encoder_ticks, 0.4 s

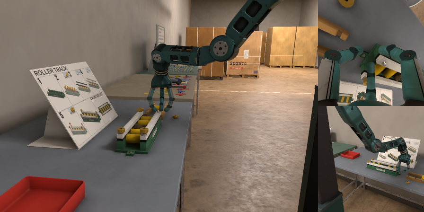R joints 21 30 63 -27 -79 -114, 519 -191 69, -1 17 -98, -10 98 17, 38, tips 0 -27 153, 23 13 152, -23 14 152. Torso joints 827. Base. Camera 327 916 349, 17 -96 -23, -98 -18 0
2281,2386,2764,1741,1149,752,38,0,-27,153,23,13,152,-23,14,152,827,0,0,2048

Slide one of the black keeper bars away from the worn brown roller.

2257,2407,2672,1742,1165,844,38,0,-27,153,23,14,152,-23,13,152,827,0,0,2048
